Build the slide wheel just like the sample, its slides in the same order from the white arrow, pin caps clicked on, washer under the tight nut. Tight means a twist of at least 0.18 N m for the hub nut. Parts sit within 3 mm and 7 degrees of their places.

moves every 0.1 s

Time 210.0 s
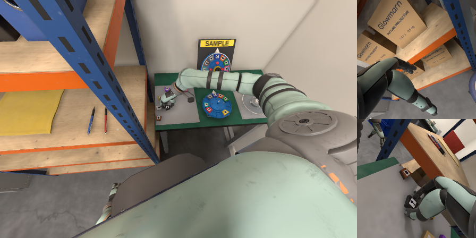C563 R491647341500600500402500480016t513519604i513559605m505537562e578584323 L429707240500600500542499409080t513510603i518411604m503410605e446612166

Rt500503500i500495500
Rt500503500i500495500
Rt500503500i500495500
R500499499t500501500i500497499
Rt500506499i501493498m500500499
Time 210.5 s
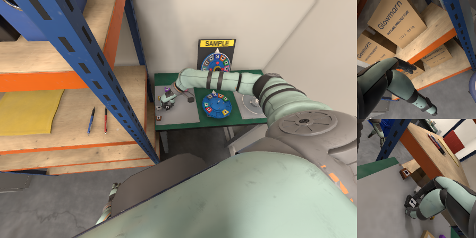C563 R491647341500600500402500480012t513521604i512555606m505537562e578584323 L429707240500600500542500409080t513510603i518411604m503410605e446612166

Rt501510498i502490497m500500497
hold
R500493499500498500500t501512497i502489497m500500497
R500482499500495500500m500500497
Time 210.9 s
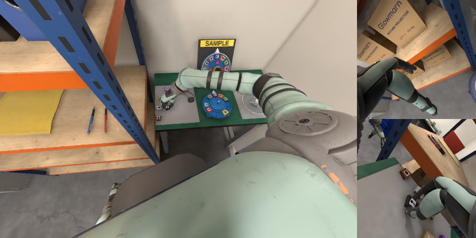C563 R491646341500600500402500479011t513522604i513554605m505537559e578584323 L429707240500600500542499409080t513510603i518411604m503410605e446612166

R502472499500487500500
R507464499500476500500m500500497
R518466499500469500500
R533476498500465500500
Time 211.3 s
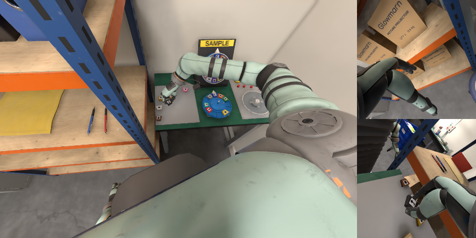C563 R495633341500600501414500449011t513522604i513554605m505537556e579576327 L429707240500600500542499409080t513510603i518411604m503410605e447612166

R543486497500464500500m500500498
R547493497499464499500
R548498498499464499500
R548499498500464499500m500501498
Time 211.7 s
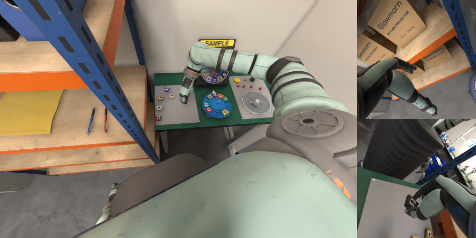C563 R515629340499600501454500411011t513522604i513554605m506537554e584571326 L429707239500600500542500409080t513510603i518411604m503410605e446612166

R548499497500463499500
R548499497500463499500
R548498497500464498500
R549498497500464498500
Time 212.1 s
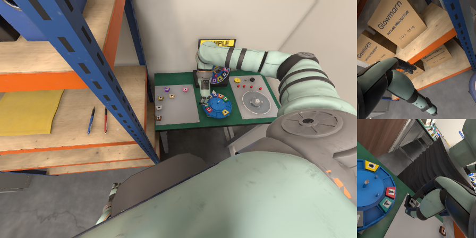C563 R536629339499600501507501400011t513522604i513554605m506538552e590566324 L429707239500600500542499409080t513510603i518411604m503410605e446612166

R549499496499463498500
R549499496499463499500
R548500497500464499500
R548501497501464499500
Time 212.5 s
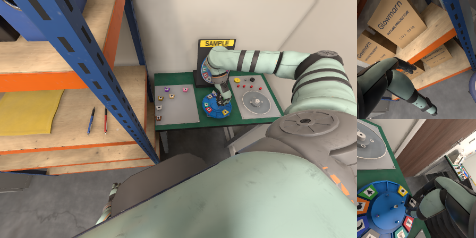C563 R555630338499600500553501415011t513522604i513554605m506538552e598562319 L429707240500600500542500409080t513510603i518411604m503410605e446612166

R542508497500465499500
R530519497500469498500
R517522498500477498500
R506519499500486499500
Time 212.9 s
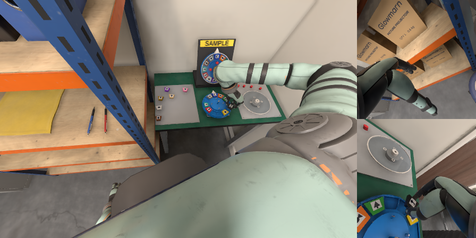C563 R571637338500600500588500453011t513522604i513554605m506538552e605565313 L429707240500600500542500409080t513510603i518411604m503410605e446612166

R501513499501493500500
hold
Rt502511498i501489497
hold
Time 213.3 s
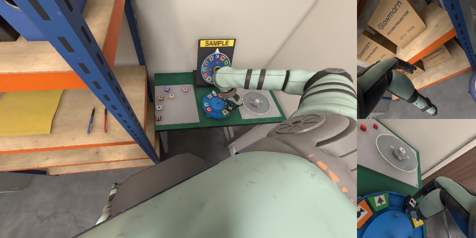C563 R571640337500600500591500458011t513522604i513554605m506538552e605568311 L429707240500600500542500409080t513510603i518411604m503410605e446612166

hold
R500499499t501505499i501494499
Rt499500500i501500500
R500497499501500502500t499499500i500501500
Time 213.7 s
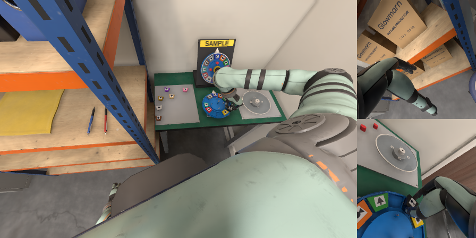C563 R571641337500600500591500458012t514522605i513555606m506538552e605568311 L429707240500600500542500409080t513510603i518411604m503410605e446612166

R500496499502500504500t499498500i500501500
R498496500502500505500t500498500i500502500e507501493
R496496501503500506500t500497500i500503500
R493496503502500505500t500495500i500506500m500499504
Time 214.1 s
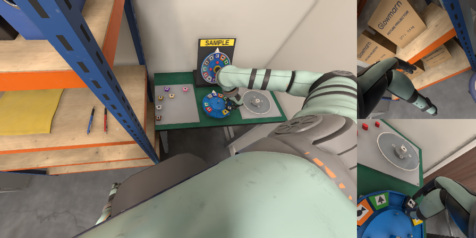C564 R570639338492600504591509459016t513520605i513557606m506538552e608567308 L429707239500600500542500409080t513510603i518411604m503410605e446612166

R490496504502500503500t500497500m500498506
R492498503501500502500m500499507
R496498501m500500505
R499495499500500499500m500500504
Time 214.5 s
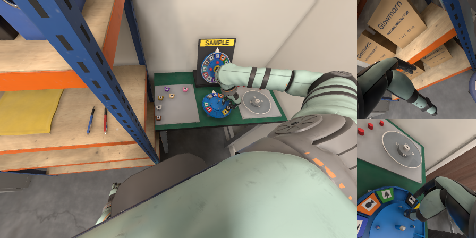C564 R568639339489599505590512459020t513517605i513562606m506536559e607568309 L429707239500600500542500409080t513510603i518411604m503410605e446612166

R500490498
R495481498499503499500
R485474497498506498500m500500501
R467480494498511498500
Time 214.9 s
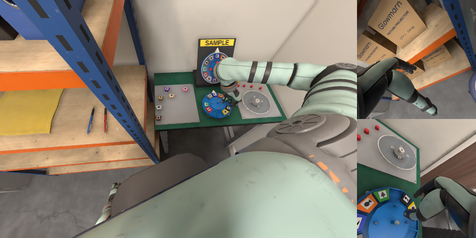C564 R564632338491600504589510455020t513516605i513562606m506536562e605563312 L429707239500600500542500409080t513510603i518411604m503410605e446612166

R450489491497517498500
R442495490497519498500
R440498490498519499500
R441498489498518499500
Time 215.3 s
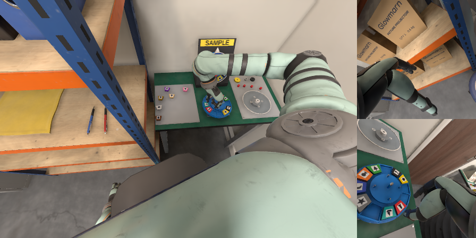C564 R541629335495600503573506432020t513516605i513562606m506536562e589565325 L429707239500600500542499409080t513510603i518411604m503410605e446612165

R441498488498518499500
R441498488498519499500
R441498488498519499500e455513510
R440499489499519499500
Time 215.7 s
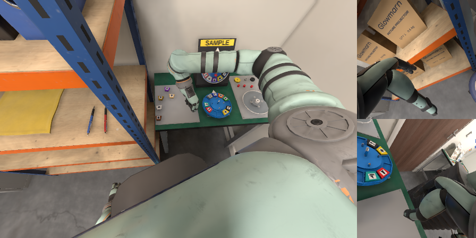C564 R515629330499600501551501414020t513516605i513562606m506536562e569570332 L429707239500600500542499409080t513510603i518411604m503410605e446612166

R441499489499519499500
R442499488500519500500
R444501489500519501500
R454511491500517502500
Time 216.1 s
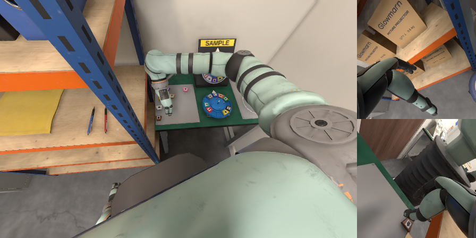C564 R490630326501600500525499403020t513516605i513562606m506536562e550573333 L430707239500600500542499409080t513510603i518411604m503410605e447612166

R467520493501514502500
R483524496501510501500
R495523498501507501500
R500513499
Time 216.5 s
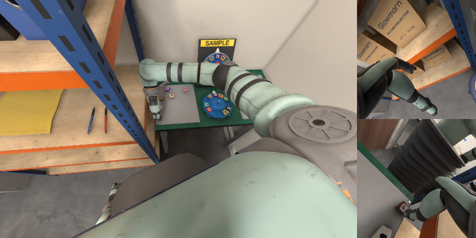C564 R481640324501600500509500400020t513516605i513562606m506536562e543581329 L430707239500600500542499409080t513510603i518411604m503410605e447612166

hold
hold
R500499499
hold
hold
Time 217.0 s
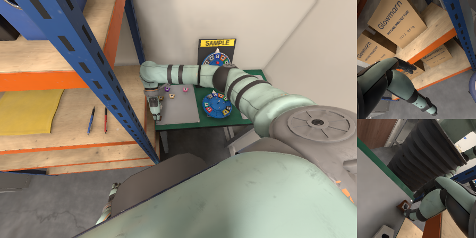C564 R481641324500600500508500400020t513516605i513562606m506536562e543582329 L430707239500600500542499409080t513510603i518411604m503410605e447612166

R500506500
R499512500
R499511499
R501509500500501500500
